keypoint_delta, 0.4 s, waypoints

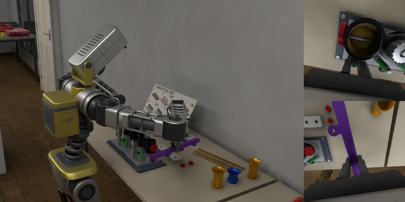R 127 738 1462, 0 100 1, 64 0 -77, 21. L -174 854 1867, 0 100 0, 51 0 -86, 17. Base. Camera 931, 1 33 95, 100 -2 0

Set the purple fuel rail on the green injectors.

R502499502512500484485500516 L499508501492500515509500485 B500500500
